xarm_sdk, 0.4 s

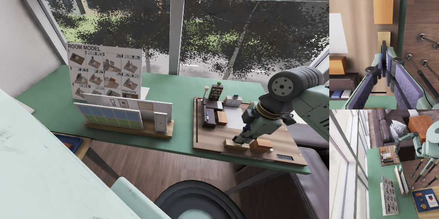R 579 -68 97, 0 0 -100, -91 -41 0, 5. Base. Head 34 48. Camera 221 44 514, 55 37 -74, 56 -83 0
arm.set_servo_cartesian([579.3, -68.2, 96.7, 179.9, -0.1, -65.8])
arm.set_gripper_position(35)
base.move(0.0, 0.0, 0.0)
head.move(34.0, 48.0)

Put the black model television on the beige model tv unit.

arm.set_servo_cartesian([578.7, -67.3, 92.6, 180.0, -0.1, -65.9])
arm.set_gripper_position(3)
head.move(33.9, 48.0)
